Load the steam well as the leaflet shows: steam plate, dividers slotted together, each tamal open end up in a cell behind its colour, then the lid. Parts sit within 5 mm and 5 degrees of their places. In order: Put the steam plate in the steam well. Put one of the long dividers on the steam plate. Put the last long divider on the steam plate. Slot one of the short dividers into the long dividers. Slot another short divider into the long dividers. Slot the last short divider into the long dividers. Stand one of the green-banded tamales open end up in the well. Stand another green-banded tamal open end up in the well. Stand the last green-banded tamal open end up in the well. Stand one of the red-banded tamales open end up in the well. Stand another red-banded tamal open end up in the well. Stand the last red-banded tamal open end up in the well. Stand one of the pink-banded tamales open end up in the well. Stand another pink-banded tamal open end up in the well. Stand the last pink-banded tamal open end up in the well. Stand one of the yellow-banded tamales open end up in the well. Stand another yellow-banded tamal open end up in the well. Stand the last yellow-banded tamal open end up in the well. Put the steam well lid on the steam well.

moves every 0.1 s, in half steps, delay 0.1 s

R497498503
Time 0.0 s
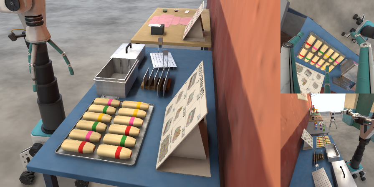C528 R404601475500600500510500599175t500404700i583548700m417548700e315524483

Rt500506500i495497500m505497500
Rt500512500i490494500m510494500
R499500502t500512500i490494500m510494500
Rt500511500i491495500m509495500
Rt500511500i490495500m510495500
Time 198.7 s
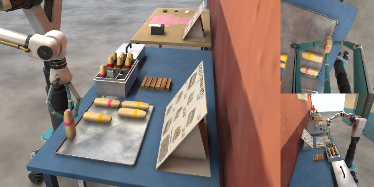C528 R422637466501600499411502546046t500469699i525515698m475514698e336535460

R503508508503534524500t500498501i503502501m497502501
R503508508503530521500
R502506507501524517500
R502504504501518511500
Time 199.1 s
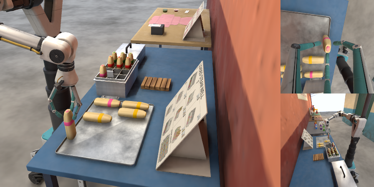C528 R422639467488599502423489562051t500468700i527516699m473516699e347533460

hold
hold
hold
Rt500503500i498499500m502499500
Rt500509500i493496500m507496500
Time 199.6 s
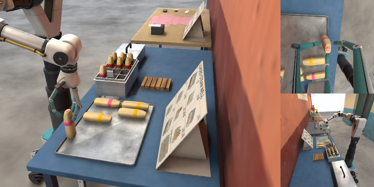C528 R422640467484599503427486567052t500468700i528516699m472516699e351533460

Rt500513500i490494500m510494500
Rt500513500i490494500m510494500
Rt500506500i491495500m509495500
Rt500503499i497498499m503498499
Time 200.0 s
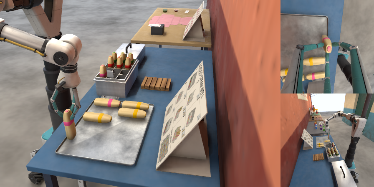C528 R422639467484599503427486567029t500480700i519511700m482511700e351533460

Rt500509496i490494496m509494496
Rt500515494i484490493m516490493
Rt500516494i481488492m519489492
hold
Rt500514496
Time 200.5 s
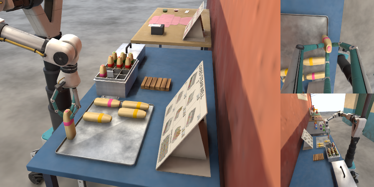C528 R422640467484599503427486567025t500482698i517511699m483510699e351533460

Rm517490494
hold
hold
R499482504
R499468504
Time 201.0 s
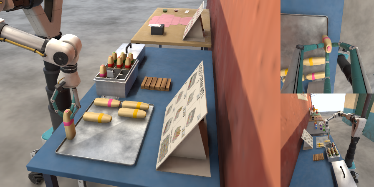C528 R422640467484599503427486567025t500482699i517511699m483510699e351533460

R501454511
R505450522
R517442551
R527438579e529476503
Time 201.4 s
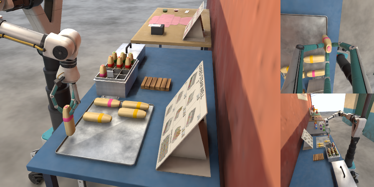C528 R422634469484599503427486567025t500482699i517511699m483510699e350532460

R538436603e543468505
R540436616
R541440622
R542442623
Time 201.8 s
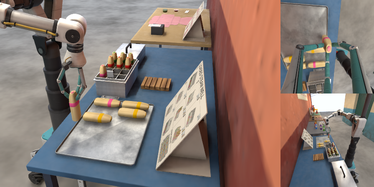C528 R428623485484599503427487567025t500482699i517511699m483510699e359525461

R544446624
R544448624e583470523
R544450627e584466527
R544452627
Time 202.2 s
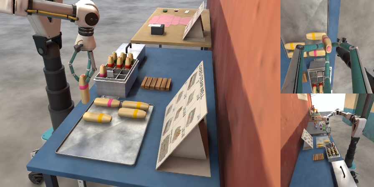C528 R435615503484599503427486567025t500482699i517511699m483510699e369522463

R544454627
R543458629502502501500
R544460627
R544462630e592476555
